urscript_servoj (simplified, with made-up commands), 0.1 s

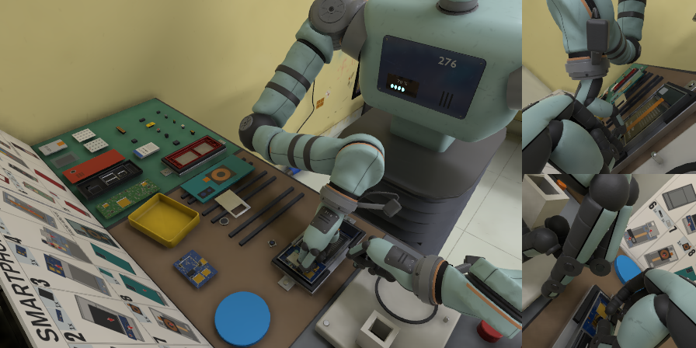R joints 59 17 -56 110 58 -133 124, 474 23 23, 4 0 -100, 100 -5 4, 2, tips 14 29 91, 15 50 92, 6 37 62. L joints 40 53 -33 110 123 -59 -36, 444 88 53, -2 -46 -89, -8 89 -46, 0, tips 18 -37 67, 14 -40 104, 5 -37 62. Torso joints 162. Base. Camera 804 197 537, -56 -52 -64, -69 73 1
right: servoj([1.0265, 0.3011, -0.9764, 1.9191, 1.0156, -2.3194, 2.1663])
right: rq_move(248)
right: set_thumb([0.014, 0.029, 0.091])
right: set_index([0.015, 0.050, 0.092])
right: set_middle([0.006, 0.037, 0.062])
left: servoj([0.6915, 0.9329, -0.5830, 1.9275, 2.1410, -1.0340, -0.6303])
left: rq_move(255)
left: set_thumb([0.018, -0.037, 0.067])
left: set_index([0.014, -0.040, 0.104])
left: set_middle([0.005, -0.037, 0.062])
set_torso([0.162])
set_base([0.000, 0.000, 0.0000])

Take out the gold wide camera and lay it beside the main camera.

right: servoj([1.0118, 0.2592, -0.9777, 1.8775, 1.0189, -2.4034, 2.2688])
right: set_index([0.015, 0.051, 0.091])
right: set_middle([0.006, 0.037, 0.061])
left: servoj([0.6899, 0.9299, -0.5844, 1.9233, 2.1409, -1.0345, -0.6339])
left: set_index([0.014, -0.040, 0.105])
left: set_middle([0.005, -0.037, 0.063])
set_torso([0.163])
set_base([0.000, 0.000, 0.0003])
